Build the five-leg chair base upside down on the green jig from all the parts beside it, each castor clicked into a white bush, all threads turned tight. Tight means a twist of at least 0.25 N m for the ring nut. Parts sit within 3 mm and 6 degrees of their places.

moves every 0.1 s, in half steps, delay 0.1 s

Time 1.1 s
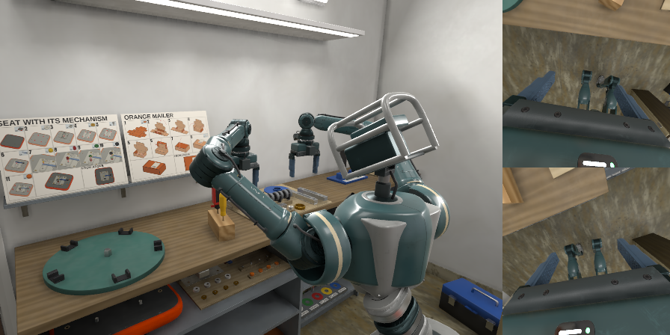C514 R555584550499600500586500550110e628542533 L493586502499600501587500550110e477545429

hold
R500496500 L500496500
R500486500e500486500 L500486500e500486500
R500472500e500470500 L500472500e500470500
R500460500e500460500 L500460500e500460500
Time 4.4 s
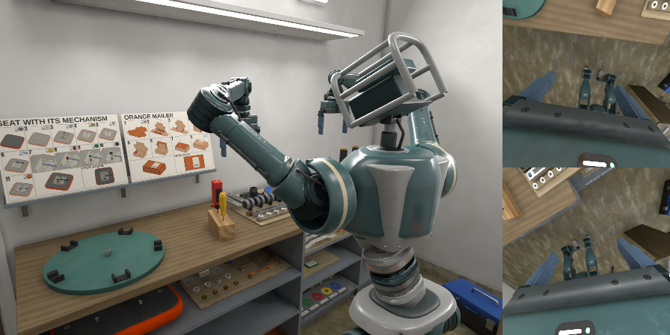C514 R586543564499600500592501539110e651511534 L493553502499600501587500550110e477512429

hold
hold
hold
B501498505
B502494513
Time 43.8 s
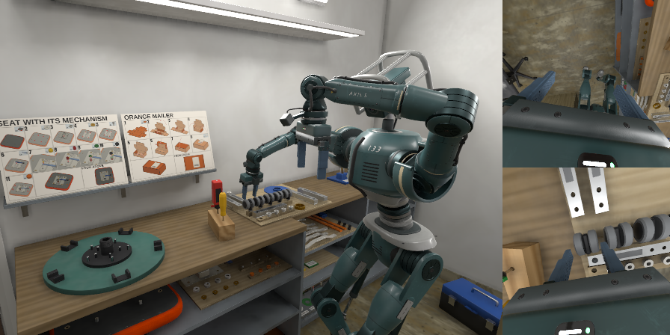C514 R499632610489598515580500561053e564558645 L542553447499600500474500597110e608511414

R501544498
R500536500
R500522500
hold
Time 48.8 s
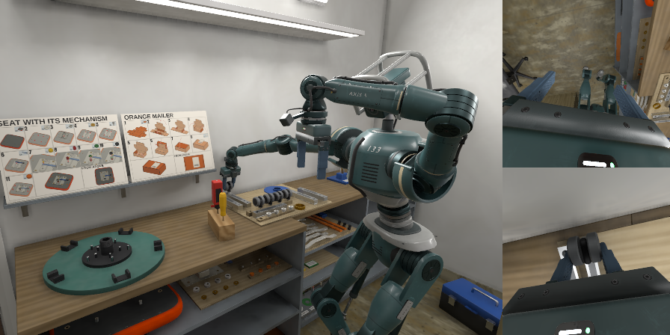C514 R468638668484597520579501561047e545568628 L542553447499600500474500597110e608511414

R506536500
R504538499
R504536499
R502520499
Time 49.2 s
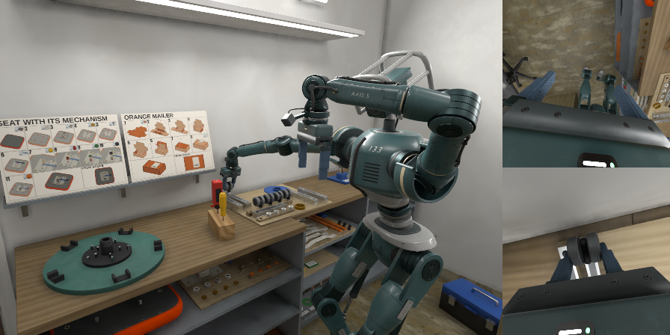C514 R469638668483596520580502560047e544569627 L542553447499600500474500597110e608511414

R500504500501498496500
R500494500501498498500
R502486501
hold
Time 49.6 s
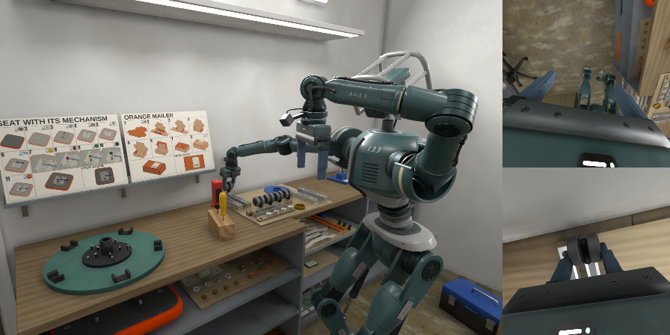C514 R468638668483596520579501561047e545567629 L541553448499600499474500597110e608512414

hold
hold
hold
R501496498
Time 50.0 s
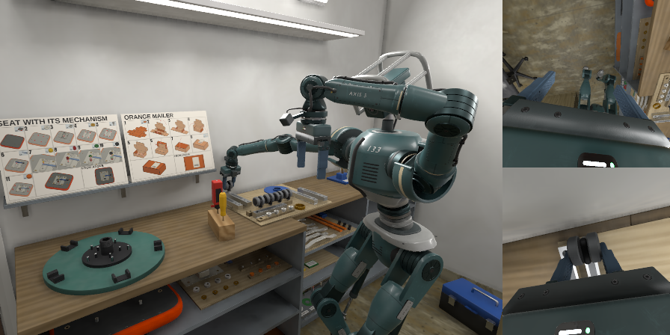C514 R468637668483596521579501561047e546567629 L541553448499600500474500597110e608511414

hold
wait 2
R501504498
R501510498
R502508499
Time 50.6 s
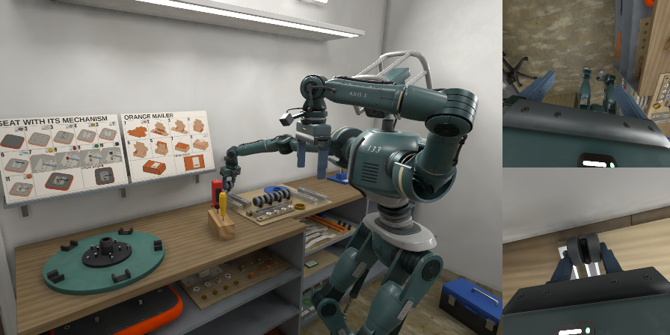C514 R468637668483596520579501561047e545567629 L541553448499600500474500597110e608511414

hold
hold
hold
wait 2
R502500501499500498510
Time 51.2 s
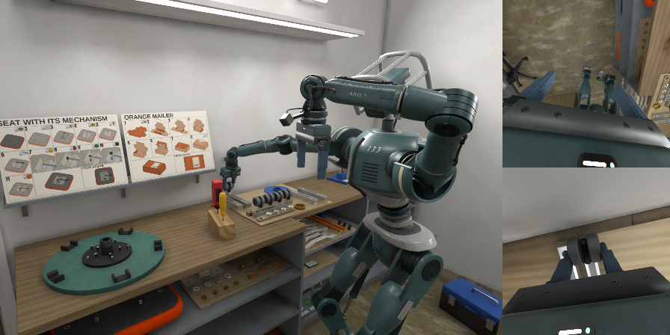C514 R468638668483596520579501561047e545568629 L541553447499600500474500597110e608511414

R502500501499500498505
hold
hold
R501492498
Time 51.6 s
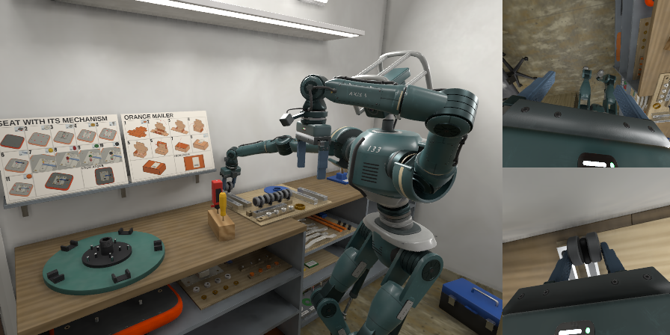C514 R469638668484597520579501561052e545568628 L541553447499600500474500597110e608511414

R503476495
R509458490
R512444485
R523450469497502497500e539458539 Le502500501
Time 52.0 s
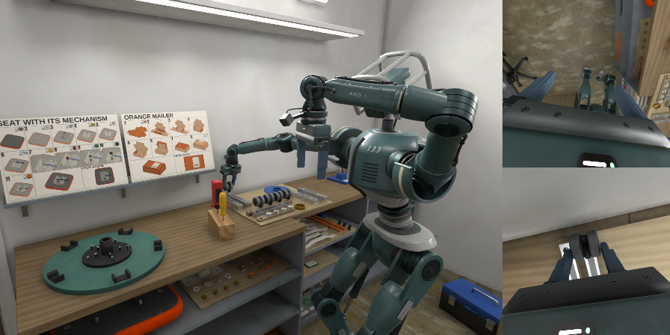C514 R470633667484597520579500561052e548564632 L541553447499600500474500597110e608511414

R541472445489500493500e545470541
R559496426485500488500e548486539
R565518416481500485500e545500533
R566532414479500484500e535504524
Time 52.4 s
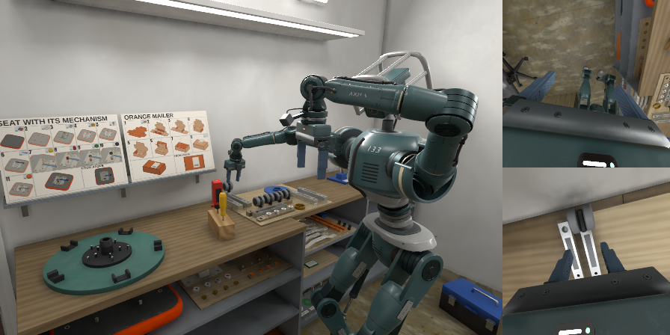C514 R478626656489598514579501561052e558558641 L542553447499600500474500597110e608511414

R562542421481500485500
R546544442487500488500
R522544471
R506532491497500497500
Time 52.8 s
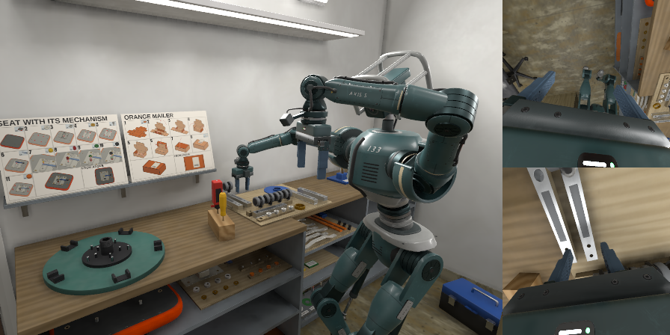C514 R491634640499600501579500561052e564559645 L542553447499600500474500597110e608511414

hold
R500502500
R500500500
hold
